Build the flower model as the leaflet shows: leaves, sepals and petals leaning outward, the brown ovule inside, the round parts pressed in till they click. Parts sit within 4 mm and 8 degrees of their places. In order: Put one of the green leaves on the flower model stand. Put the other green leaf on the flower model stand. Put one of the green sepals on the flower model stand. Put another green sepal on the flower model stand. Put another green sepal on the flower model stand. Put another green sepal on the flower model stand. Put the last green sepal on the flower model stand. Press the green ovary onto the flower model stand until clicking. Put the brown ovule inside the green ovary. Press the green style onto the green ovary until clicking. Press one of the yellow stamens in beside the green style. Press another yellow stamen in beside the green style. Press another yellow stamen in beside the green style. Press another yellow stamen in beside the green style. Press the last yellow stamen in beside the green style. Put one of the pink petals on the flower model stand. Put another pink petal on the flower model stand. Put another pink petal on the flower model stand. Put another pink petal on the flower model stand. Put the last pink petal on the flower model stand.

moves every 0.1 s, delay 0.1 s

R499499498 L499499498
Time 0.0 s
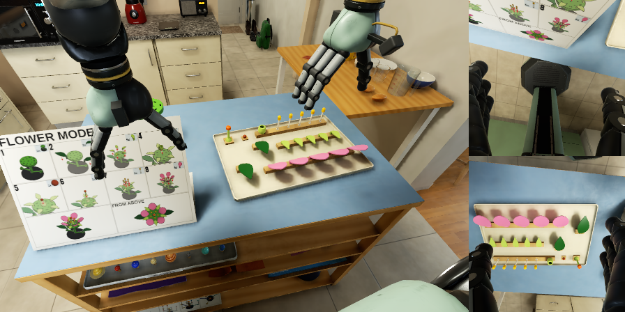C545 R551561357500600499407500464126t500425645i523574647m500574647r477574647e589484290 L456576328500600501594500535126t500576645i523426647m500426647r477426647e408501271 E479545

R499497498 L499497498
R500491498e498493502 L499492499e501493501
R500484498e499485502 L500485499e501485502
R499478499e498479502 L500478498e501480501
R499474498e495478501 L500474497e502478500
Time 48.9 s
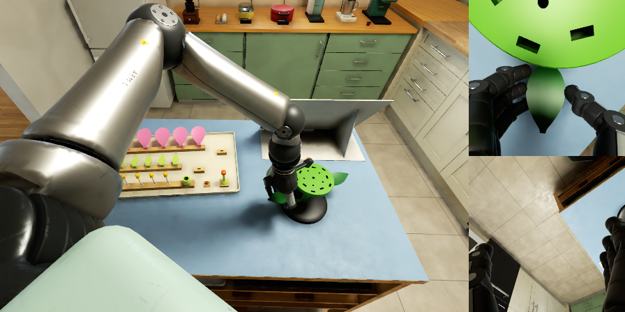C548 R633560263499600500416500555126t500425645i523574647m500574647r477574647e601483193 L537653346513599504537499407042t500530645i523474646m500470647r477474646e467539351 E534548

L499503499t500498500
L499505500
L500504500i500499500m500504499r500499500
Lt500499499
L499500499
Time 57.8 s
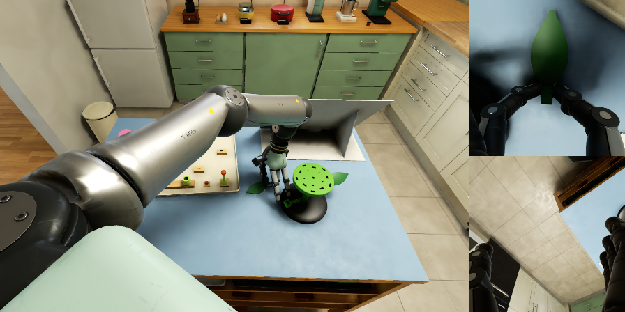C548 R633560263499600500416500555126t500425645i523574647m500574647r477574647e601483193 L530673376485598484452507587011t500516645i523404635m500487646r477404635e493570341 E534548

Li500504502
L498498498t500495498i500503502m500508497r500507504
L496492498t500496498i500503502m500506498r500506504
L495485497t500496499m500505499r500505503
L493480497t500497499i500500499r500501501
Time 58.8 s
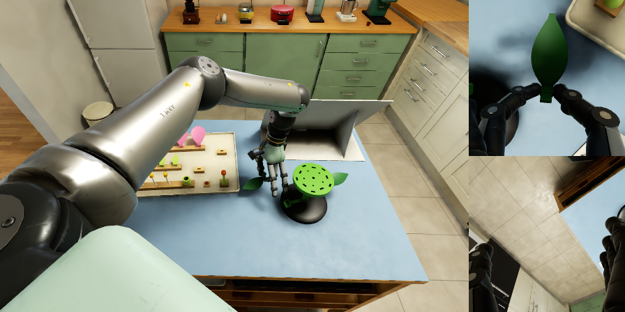C548 R633560263499600500416500555126t500425645i523574647m500574647r477574647e601483193 L526661374485598484452507587012t500516645i523408637m500486647r477408637e482559347 E534548

L486486492i500497498r500497498e485484506
L485488491e485485505
L484489490i500498499
L485490491m500503499r500499499
L490488494
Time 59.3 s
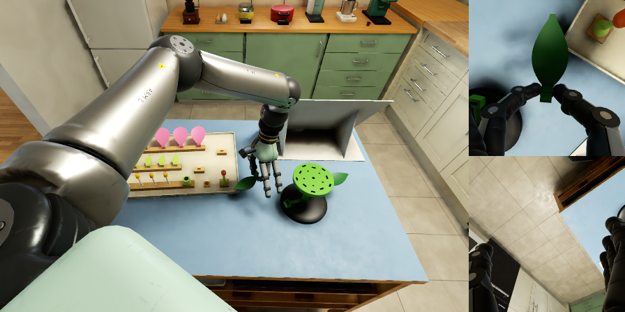C548 R633560263499600500416500555126t500425645i523574647m500574647r477574647e601483193 L519655369485598484452507587012t500516645i523404634m500486647r477404635e471551351 E534548

L496484498e498488500
L499482499i500499499e504484498
L500483499e504486498
L500487499
L499492499
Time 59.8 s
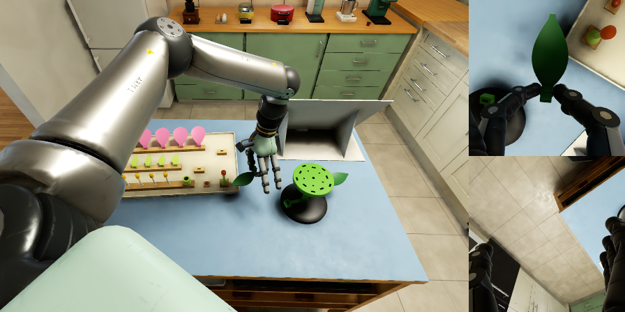C548 R633560263499600500416500555126t500425645i523574647m500574647r477574647e601483193 L517647368485598484452507587012t500516645i523403634m500486647r477404634e468544351 E534548

L499496499
hold
hold
hold
hold
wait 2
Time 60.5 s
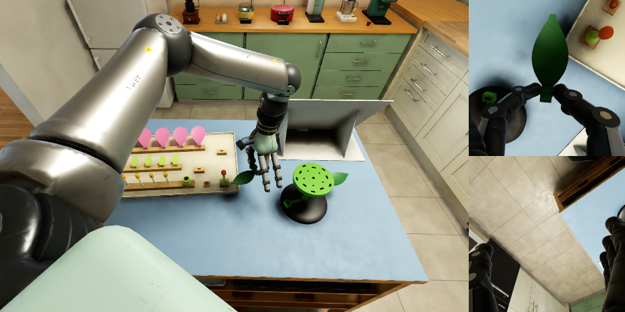C548 R633560263499600500416500555126t500425645i523574647m500574647r477574647e601483193 L517646368485598484452507587012t500516645i523403633m500486647r477404634e468543351 E534548

hold
Lt500496499i500502502m500507498r500501501
Lt500495498i500505503m500508497r500504503
Lr500506504
Li500503502r500506504
Li500505503r500505503
hold
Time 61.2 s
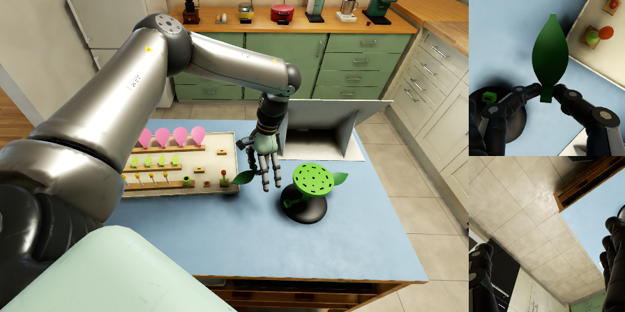C548 R633560263499600500416500555126t500425645i523574647m500574647r477574647e601483193 L517646368485598484452507587011t500516645i523407637m500487647r477409638e468543351 E534548

L499498499i500505503r500503502
L499494496503500496500
L499491492506501491500
L498494487509502484500
L497498483511502479500
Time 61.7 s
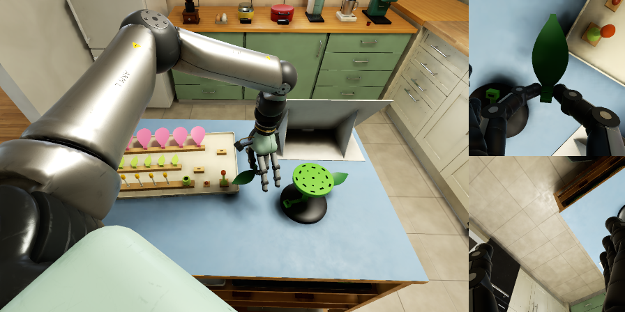C548 R633560263499600500416499555126t500425645i523574647m500574647r477574647e601483192 L517644367491599488453506588011t500515645i523413640m500487647r477413640e460541351 E534548

L498500480513502476500
L499502479513502475500
L500504479513503474500
L500506479512503473500
L500506479512503473500e442526474
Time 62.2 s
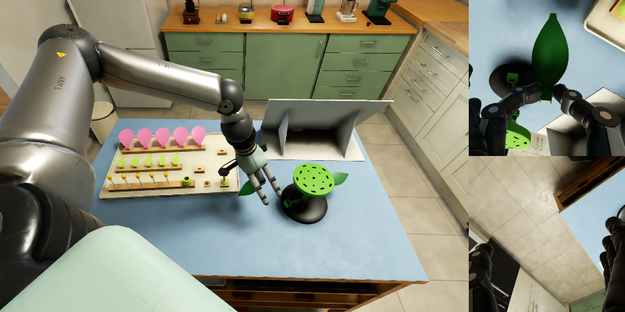C548 R634560263499600500416500555126t500425645i523574647m500574647r477574647e602483193 L519644358534593511459504591011t500515645i523413640m500487647r477413641e426548348 E534548

L499507479512502474500
L499507481512502475500
L499507483511502476500
L499509483511503475500
L499510483511503475500
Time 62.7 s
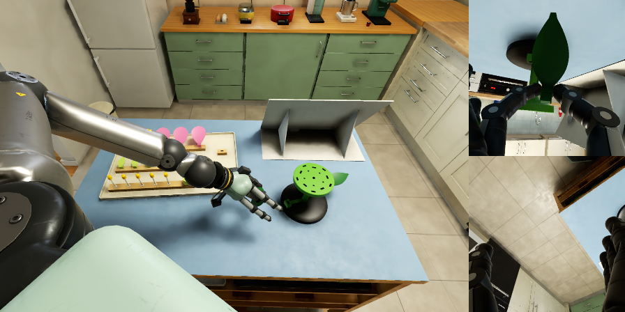C548 R634560263499600500416500555126t500425645i523574647m500574647r477574647e602483193 L520647348572564526464503593011t500515645i523413640m500487647r477413641e402562336 E534548

L499511484511502476500
L499511485510502477500e514540499
L499514486508502481500e512541495
L500517489506501488500e512534496
L500515493503501494500e511523498
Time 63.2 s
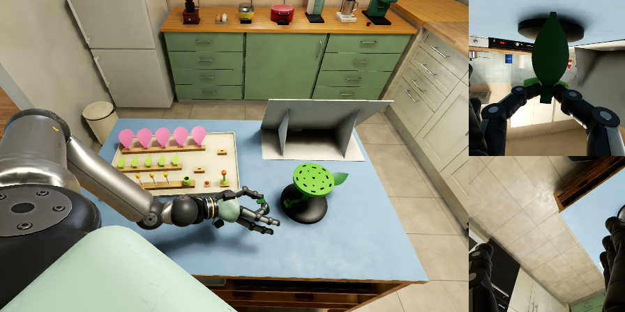C548 R634560263499600500416500555126t500425645i523574647m500574647r477574647e602483193 L520652341592526530468501595011t500515645i523413640m500487647r477413641e404580333 E534548

hold
hold
hold
hold
hold
L500500498
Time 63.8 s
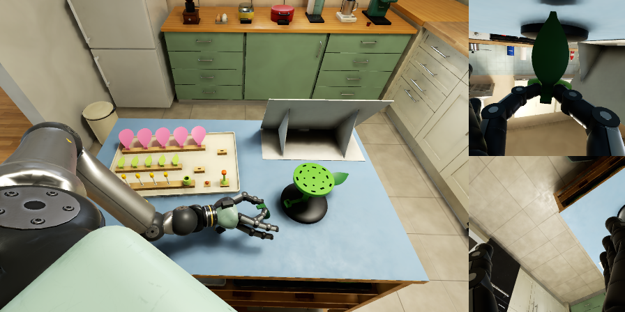C548 R634560263499600500416500555126t500425645i523574647m500574647r477574647e602483193 L520655339593520530469500595011t500515645i523413640m500487647r477413641e406585332 E534548

hold
hold
hold
L500503499
L499506499
L496505498
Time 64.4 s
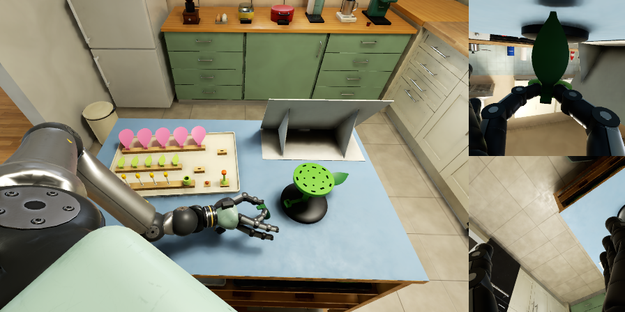C548 R634560263499600500416500555126t500425645i523574647m500574647r477574647e602483193 L521656339593520530469500595011t500515645i523413640m500487647r477413641e407586332 E534548

L492503497
L490504496
L490504496
L491504497
L491504497500500501500
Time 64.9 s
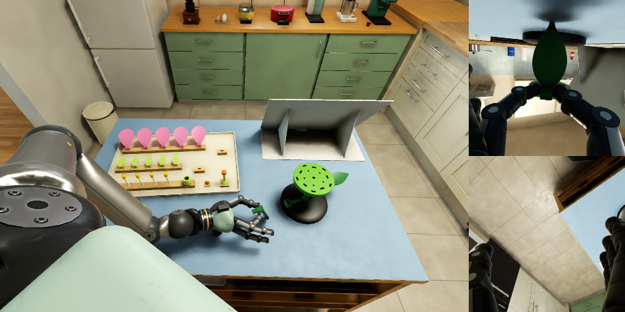C548 R634560263499600500416500555126t500425645i523574647m500574647r477574647e602483193 L517659338593520530469500595011t500515645i523413640m500487647r477413641e406586331 E534548

L492504497497500510500e487487496
L493503497494500519500e480474496
L493501497492500523500
L494501496492500524500
L495502497492501524500
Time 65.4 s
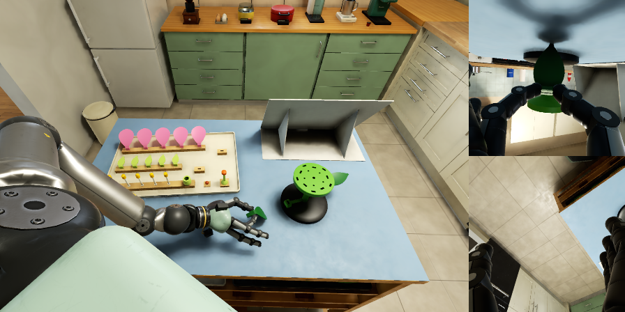C548 R634560263499600500416500555126t500425645i523574647m500574647r477574647e602483193 L513661337586543528469500595011t500515645i523413640m500487647r477413641e399578330 E534548

L495503497492501524500
L495504498492500524500
L496505498492500524500
L497505498492500524500
L497506499492500524500
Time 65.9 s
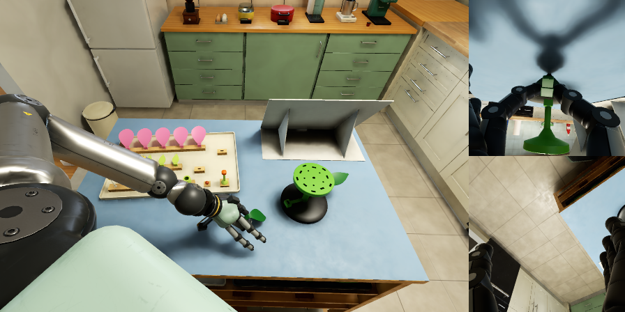C548 R634560264499600500416500555126t500425645i523574647m500574647r477574647e602483193 L510664335559579519469500595011t500515645i523413640m500487647r477413641e401569334 E534548

L498506500492500525500e556493534
L498507500492500525500e567491532
L499507500492500526500e570494527
L500508498491500525500e571498519
L501506498491499525500e573494514
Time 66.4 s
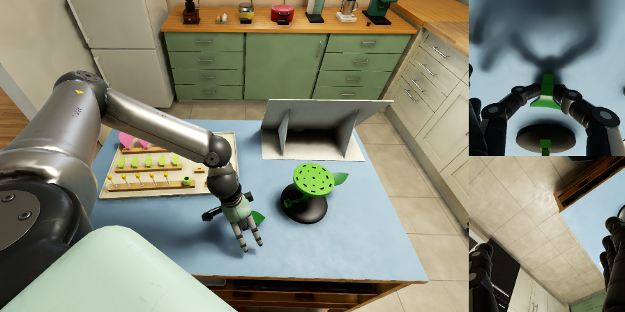C548 R634560263499600500416500555126t500425645i523574647m500574647r477574647e601483193 L507669335519598506470500595011t500515645i523413640m500487647r477413641e428566348 E534548

L502504499492499525500e574494508
L503502499492500525500e573491502
L503501498493500523500e571491496
L503499499496500514500
hold
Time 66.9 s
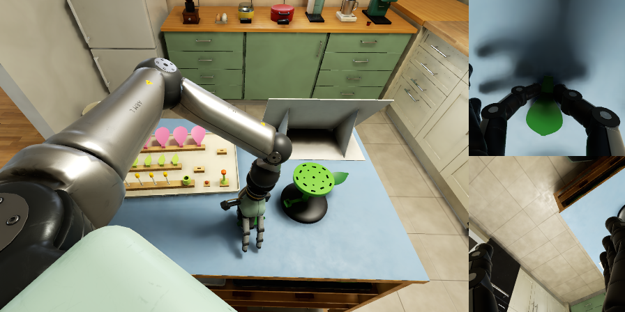C548 R633559263499600500416500555126t500425645i523574647m500574647r477574647e601482193 L507670335475596492469500595011t500515645i523413640m500487647r477413641e465561352 E534548

hold
hold
hold
hold
L500500500
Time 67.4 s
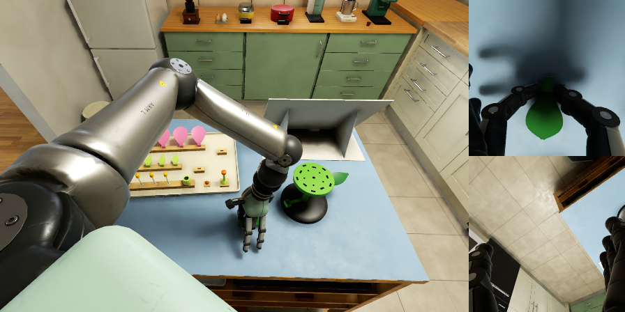C548 R633559263499600500416500555126t500425645i523574647m500574647r477574647e601483193 L507671335471595491469500595011t500515645i523413640m500487647r477413641e469561351 E534548

hold
L499500500
hold
hold
hold
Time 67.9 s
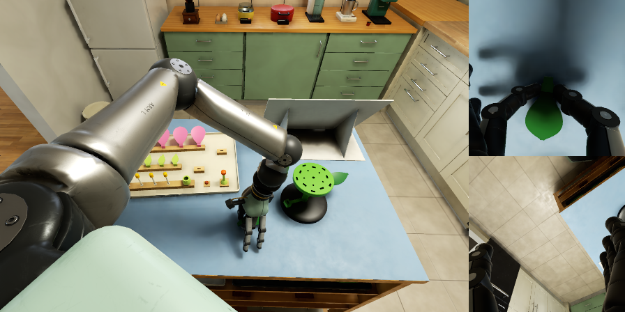C548 R633559263499600500416500555126t500425645i523574647m500574647r477574647e601483193 L507671335471595491469500595011t500515645i523413640m500487647r477413641e469562351 E534548

Lt500492497m500514494
Lt500486495i500501501m500522489r500501501
Lt500484493i500504502m500526486r500504502
Lt500484493i500506503m500525487r500505503
L499497499t500484493i500506503r500505502e505496500
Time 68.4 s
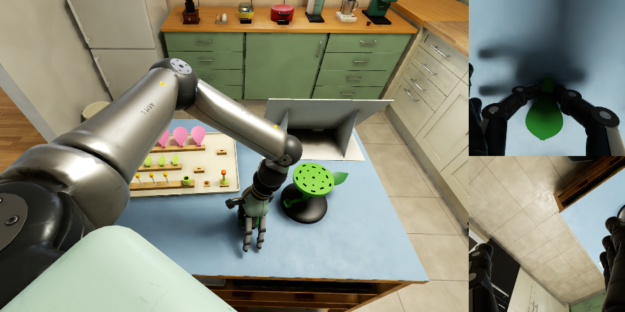C548 R633559263499600500416500555126t500425645i523574647m500574647r477574647e601483193 L507671335471595491469500595009t500515645i523414641m500488646r477414641e469562351 E534548

L499492499i500505503r500505502e504488500
L499484500e504482501
L499477500e502477501
Re502500503 L499479499e502480500
L499489499i500501500r500501501
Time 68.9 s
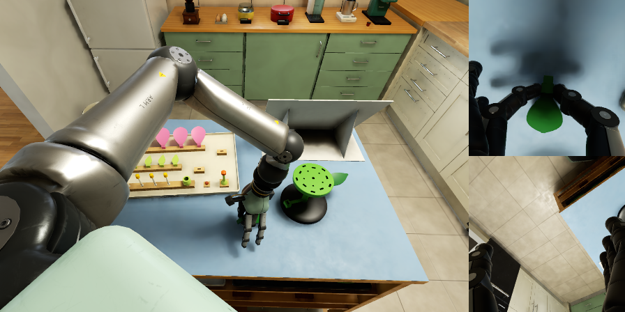C548 R633560263499600500417500555126t500425645i523574647m500574647r477574647e601483193 L507666335471595491470500595009t500515645i523421645m500488646r477421644e469555351 E534548

L499497500
hold
hold
hold
hold
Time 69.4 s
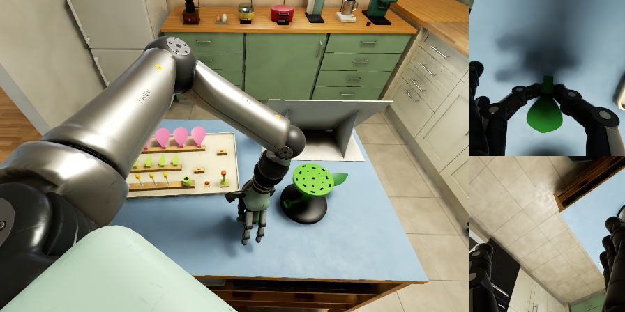C548 R633560263499600500416500555126t500425645i523574647m500574647r477574647e602483193 L507663335471595491469500595009t500515645i523422645m500488646r477422645e469552351 E534548

L498499498
hold
hold
hold
L494491507501495498500
L488483515502490495500
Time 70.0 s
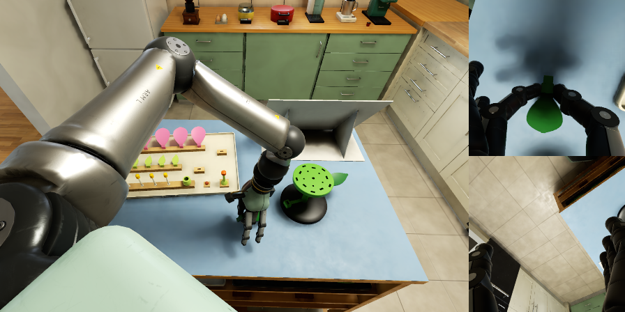C548 R633560263499600500416500555126t500425645i523574647m500574647r477574647e601483193 L507662335471595491469500595009t500515645i523422645m500488646r477422645e469552351 E534548

L481480524503484491500
L474482531505479489500
L471483537507476488500
L471484537508476488500
L471486537509476488500e438497484
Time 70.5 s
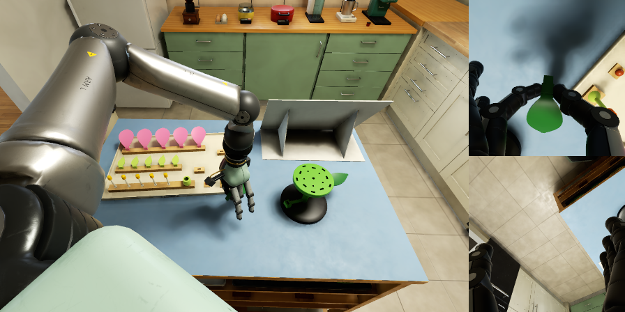C548 R633560263499600500416500555126t500425645i523574647m500574647r477574647e602483192 L496653351493599493437501578009t500515645i523422645m500488646r477422645e440547352 E534548

L472487536511475489500e446499482
L473489536512475491500
L473491536513475492500
L472496536513476493500
L473497537514476494500
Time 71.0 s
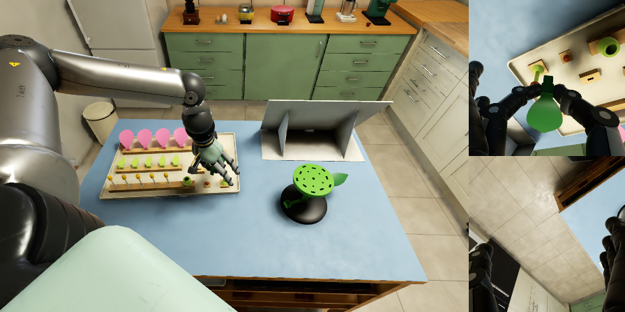C548 R634560263499600500417500555126t500425645i523574647m500574647r477574647e602483193 L481647372510598515409503541009t500515645i523422645m500488646r477422645e411548342 E534548

L473504536515475496500
L475512534515476497500
L480525528513480498500
L485535520509486499500
L492535511506492500500
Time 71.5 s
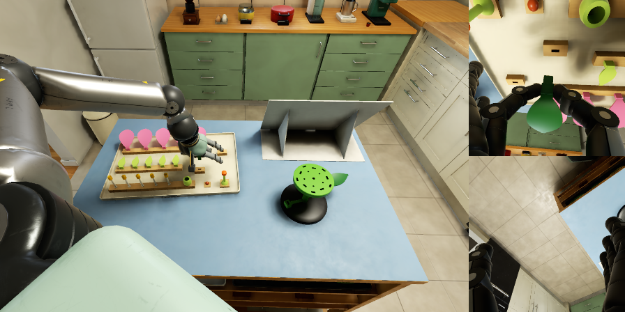C548 R634560263499600500416500555126t500425645i523574647m500574647r477574647e602483193 L468655391505591541400505501009t500515645i523422645m500488646r477422645e403553337 E534548

L497528503
L500515498
hold
hold
hold
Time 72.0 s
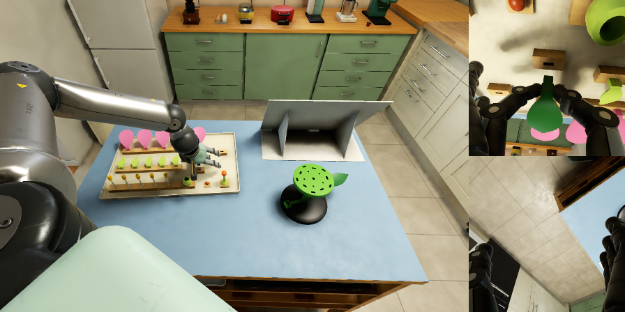C548 R634560263499600500416500555126t500425645i523574647m500574647r477574647e602483193 L466665393502589545400504497009t500515645i523422645m500488646r477422645e406557339 E534548

hold
hold
L501499500
L502499499
hold
